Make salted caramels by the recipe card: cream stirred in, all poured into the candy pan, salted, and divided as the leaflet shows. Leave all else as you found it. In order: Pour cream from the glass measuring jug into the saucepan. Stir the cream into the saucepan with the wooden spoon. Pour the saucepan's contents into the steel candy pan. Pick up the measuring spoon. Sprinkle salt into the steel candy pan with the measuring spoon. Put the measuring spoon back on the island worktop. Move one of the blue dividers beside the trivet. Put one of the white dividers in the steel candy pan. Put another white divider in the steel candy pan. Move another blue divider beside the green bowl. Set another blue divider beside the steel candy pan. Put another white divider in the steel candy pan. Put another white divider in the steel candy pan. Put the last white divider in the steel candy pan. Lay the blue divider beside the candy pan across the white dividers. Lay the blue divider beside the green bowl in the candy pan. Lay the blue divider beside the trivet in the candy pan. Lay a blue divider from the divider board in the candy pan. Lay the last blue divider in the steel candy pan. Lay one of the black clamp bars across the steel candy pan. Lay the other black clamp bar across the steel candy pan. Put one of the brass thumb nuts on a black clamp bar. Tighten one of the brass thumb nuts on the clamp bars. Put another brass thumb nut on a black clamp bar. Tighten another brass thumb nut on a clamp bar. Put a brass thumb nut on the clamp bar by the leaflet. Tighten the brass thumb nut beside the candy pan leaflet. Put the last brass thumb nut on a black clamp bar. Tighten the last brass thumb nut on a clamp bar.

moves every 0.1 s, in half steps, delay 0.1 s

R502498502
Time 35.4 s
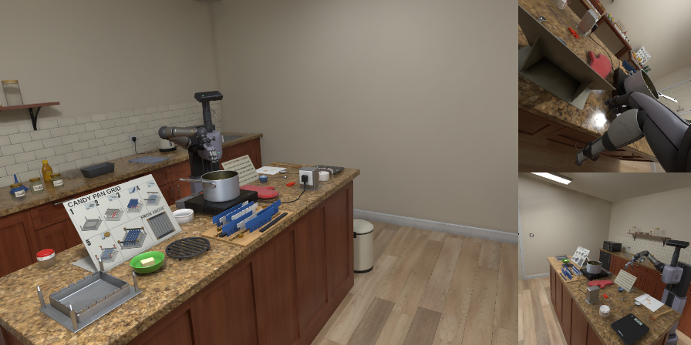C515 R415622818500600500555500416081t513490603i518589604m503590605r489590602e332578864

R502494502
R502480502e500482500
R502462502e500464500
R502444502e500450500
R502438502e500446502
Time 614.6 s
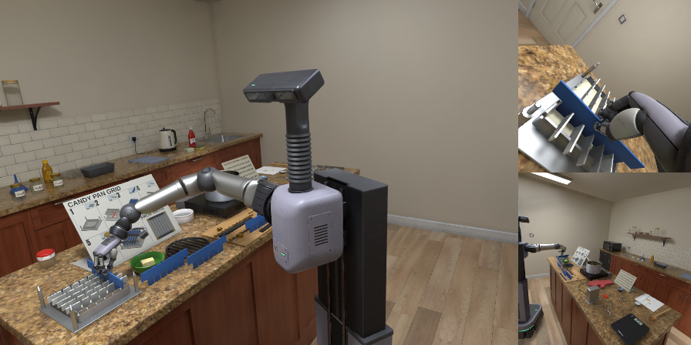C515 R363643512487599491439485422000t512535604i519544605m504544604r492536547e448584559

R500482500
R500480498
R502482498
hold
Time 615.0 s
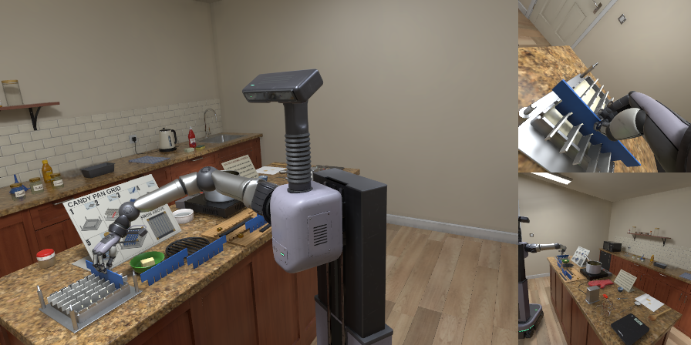C515 R362641513488599491439486422000t512535604i519544605m504545605r492536547e448583559

R502494498
hold
hold
hold
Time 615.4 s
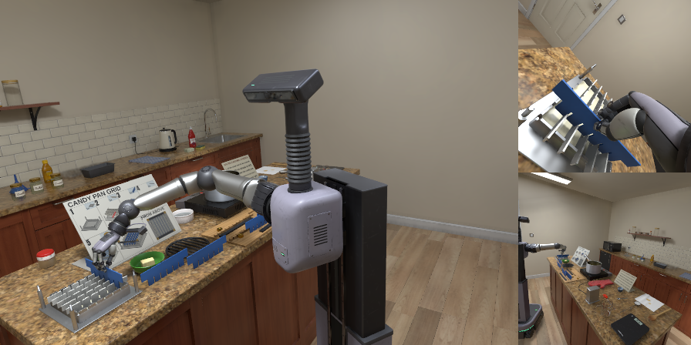C515 R362640513488599491439486422000t512535604i519544605m504545605r492536547e448583559

hold
hold
hold
hold
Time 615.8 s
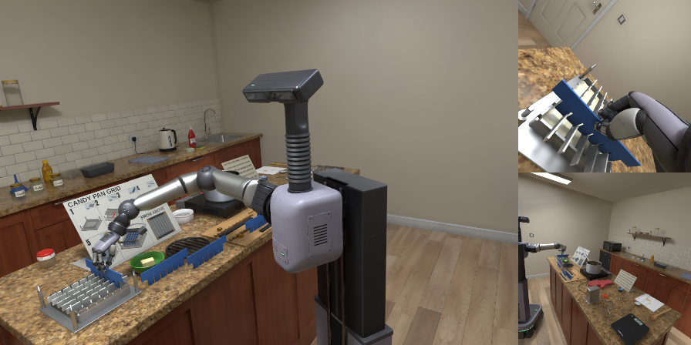C515 R362640513488599491439486422000t512535604i519544605m504545605r492536547e448583559

hold
hold
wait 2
R502498498
R502502498
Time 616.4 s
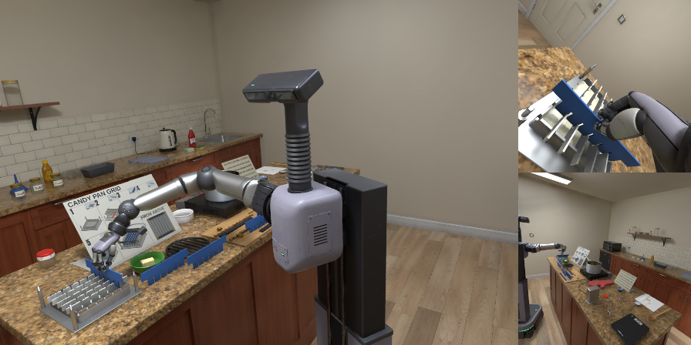C515 R362640513488599491439486422000t512535604i519544605m504545605r492536547e448583559

R504504496502500500500
R506506497504500502500
R507506495506500505500
R504508496504500504500
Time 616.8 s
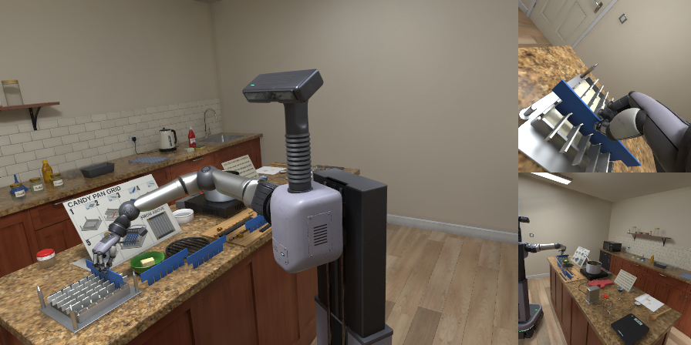C515 R363641512488599492439486422000t512535604i519544605m504545605r492536547e448583559

R502508498
R502508498
R502508498
R502506498498500498500
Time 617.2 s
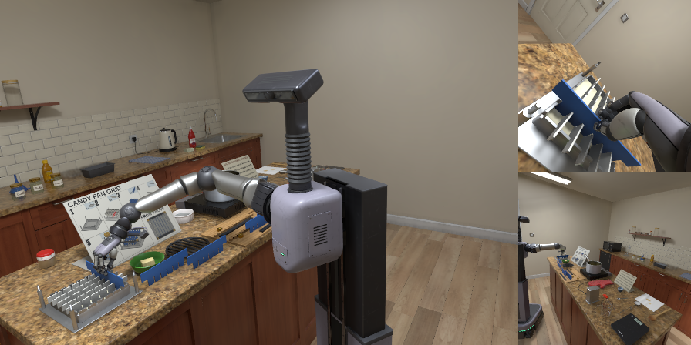C515 R363643512486599493440486421000t512535604i519544605m504545605r492536547e448583559

R500506500
R500504502496500496500
R500506500
R502506500
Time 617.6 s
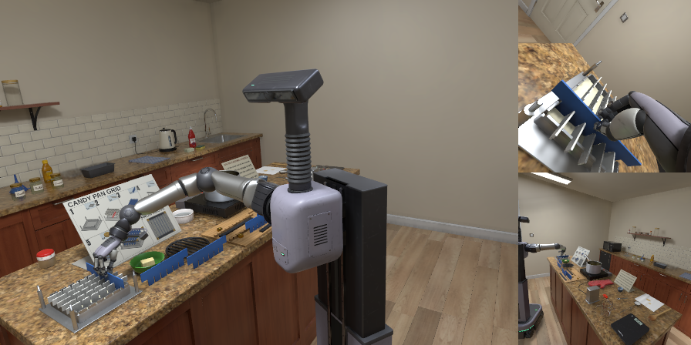C515 R363644512488599492439486422000t512535604i519544605m504545605r492536547e448584559

R502508498
R502508498
R502510498
R502510498
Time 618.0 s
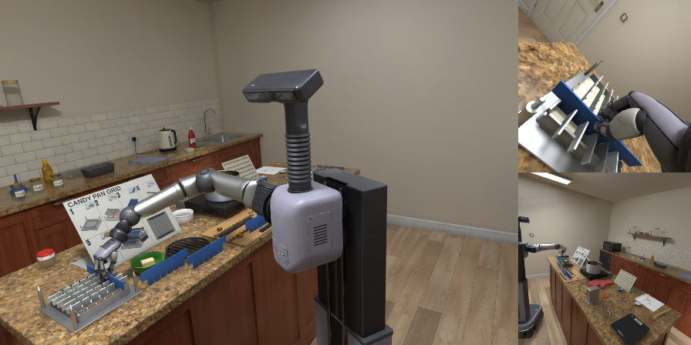C515 R362646512489599491439486422000t512535604i519544605m504545605r492536547e447584558

R502508498
hold
hold
hold
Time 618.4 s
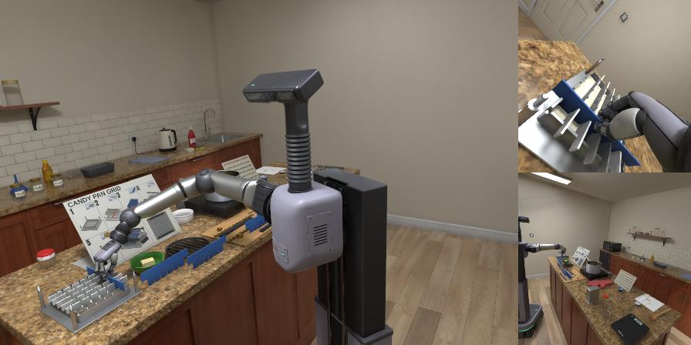C515 R362648512489599491439486422000t511535604i519544605m504545605r492536547e447585558

hold
hold
hold
hold
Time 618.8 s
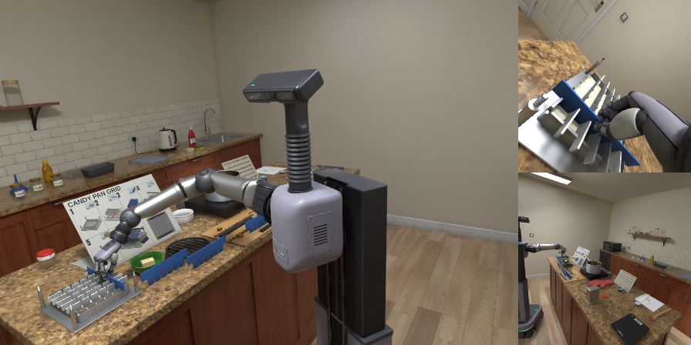C515 R362648512489599491439486422000t511535604i519544605m504545605r492536547e447585558

hold
hold
hold
hold
